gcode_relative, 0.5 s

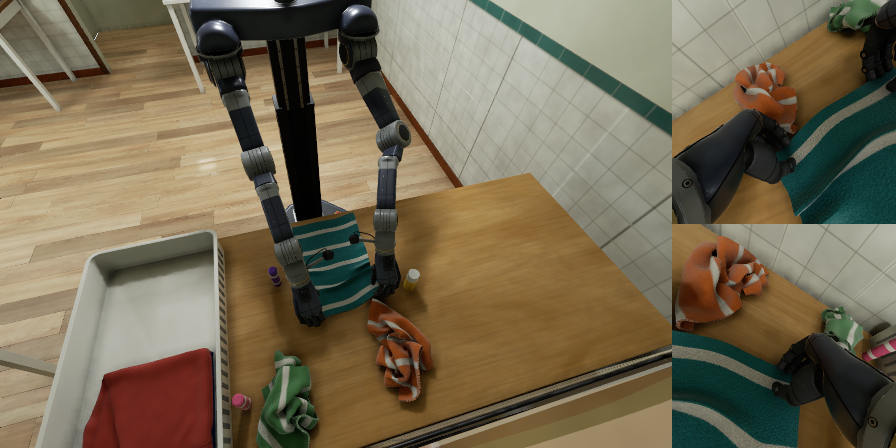R 720 -90 822, 0 17 -99, 100 0 0, 20, tips 15 29 125, 21 64 125, 4 64 125, -12 65 122, -28 66 109. L 686 106 821, 0 -18 -98, -100 0 0, 20, tips 15 -30 124, 21 -64 125, 4 -64 126, -12 -65 121, -27 -66 109. Base. Camera 1058 -117 1733, -58 14 -80, 26 97 -1

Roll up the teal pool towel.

T1 G91 G1 X0.1 Y1.4 Z-4.4 A0.0 B0.0 C0.0 S19.1
T2 G91 G1 X0.2 Y-0.3 Z-2.7 A0.0 B0.0 C0.0 S19.7
